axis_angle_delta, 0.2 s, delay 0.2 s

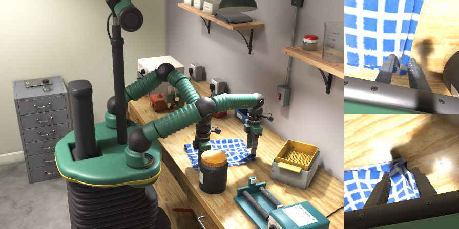R 640 -189 967, 0 0 -100, -16 -99 0, 46. L 377 -173 920, 0 0 -100, -16 -99 0, 28. Base. Camera -355 -1656 1964, 33 84 -42, 93 -36 0

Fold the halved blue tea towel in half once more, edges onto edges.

right position: 0.0 0.0 0.0; rotation: 0.12 -0.98 0.13 0.1
left position: 0.0 0.0 0.0; gripper: 1.4
base: 0.0 0.0 0.0
